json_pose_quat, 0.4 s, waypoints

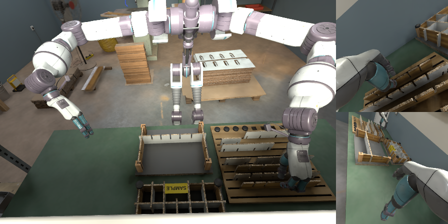R 624 -575 187, 0 0 -100, 66 75 0, 119, tips 21 -14 152, 30 130 154, 6 130 155. L 878 298 100, 5 0 -100, -100 2 -5, 13, tips 21 -41 153, 30 -74 154, 6 -75 155. Base. Camera 1138 -123 772, -70 -4 -71, 1 100 -6
{"right": {"position": [0.624, -0.575, 0.187], "rotation": [0.001, 0.353, 0.935, -0.002], "gripper": 0.119, "thumb": [0.021, -0.014, 0.152], "index": [0.030, 0.130, 0.154], "middle": [0.006, 0.130, 0.155]}, "left": {"position": [0.878, 0.298, 0.100], "rotation": [0.020, -0.702, 0.712, -0.018], "gripper": 0.013, "thumb": [0.021, -0.041, 0.153], "index": [0.030, -0.074, 0.154], "middle": [0.006, -0.075, 0.155]}, "base": [0.000, 0.000, 0.000]}

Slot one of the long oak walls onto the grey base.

{"right": {"position": [0.624, -0.575, 0.186]}, "left": {"position": [0.877, 0.299, 0.075], "rotation": [0.017, -0.705, 0.709, -0.022], "thumb": [0.021, -0.042, 0.153], "middle": [0.006, -0.074, 0.155]}}
